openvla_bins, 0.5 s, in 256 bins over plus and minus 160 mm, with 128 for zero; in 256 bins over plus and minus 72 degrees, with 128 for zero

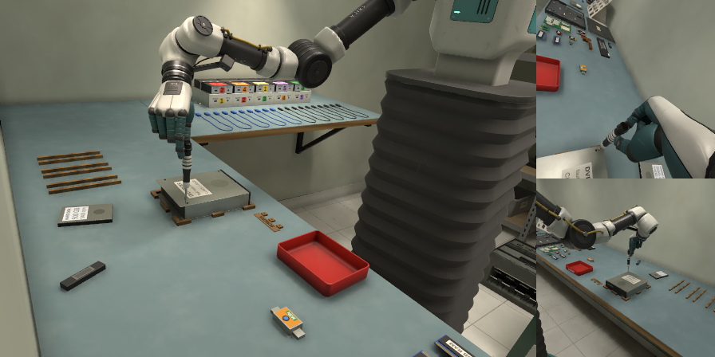R -172 -57 770, 1 96 28, -1 28 -96, 1, tips 20 37 124, 15 62 125, 6 44 67, -10 41 59, -21 38 54. Base. Camera 1226, 9 -91 -40

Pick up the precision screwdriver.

128 125 124 130 112 121 0 128 128 128 128 128 128 128 128 128 128 128 128 128 128 128 128 128 128
